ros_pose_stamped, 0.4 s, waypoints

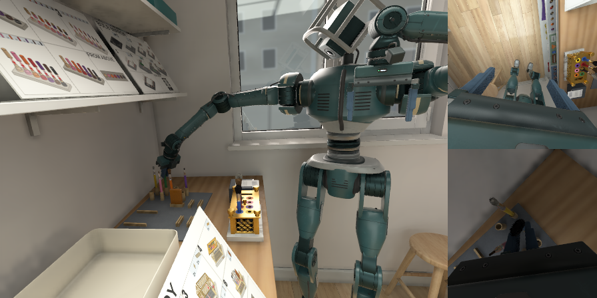R 329 -773 121, -6 -50 -87, -99 13 0, 12. L 402 112 432, 0 0 -100, 0 -100 0, 110. Base. Camera 1093 108 517, -81 -54 -24, -54 84 -6
right_pose: {position: {x: 0.3285, y: -0.7732, z: 0.1212}, orientation: {x: 0.637, y: -0.726, z: 0.171, w: 0.194}}
right_gripper: {position: 0.0121}
left_pose: {position: {x: 0.4017, y: 0.1118, z: 0.4320}, orientation: {x: 1.000, y: 0.001, z: 0.000, w: 0.000}}
left_gripper: {position: 0.1100}
base: {forward: 0.0000, left: 0.0000, turn_left: 0.000}

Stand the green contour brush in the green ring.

right_pose: {position: {x: 0.3285, y: -0.7660, z: 0.1927}, orientation: {x: 0.616, y: -0.744, z: 0.166, w: 0.198}}
right_gripper: {position: 0.0000}
base: {forward: 0.0001, left: -0.0002, turn_left: 0.000}
